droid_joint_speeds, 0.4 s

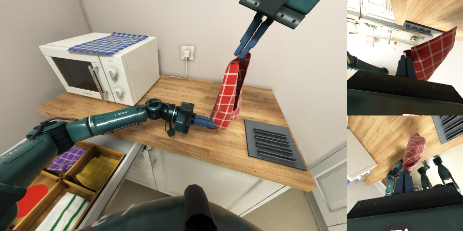R joints 124 34 -89 87 -61 93 -92, 461 -103 492, 15 27 -95, -46 -83 -31, 2. L joints 60 32 -74 96 -39 37 -78, 436 -75 267, -10 -99 -12, 100 -10 0, 2. Torso joints 409. Base. Head 8 42. Camera 112 12 584, 73 10 -67, 14 -99 0

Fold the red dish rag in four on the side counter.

[0.00, 0.04, 0.02, 0.07, 0.04, 0.09, -0.08, 1.00, 0.57, 0.25, -0.32, 0.20, -0.25, 0.11, 0.58, 1.00, 0.000, 0.000, 0.000, 0.000, 0.00, 0.00]
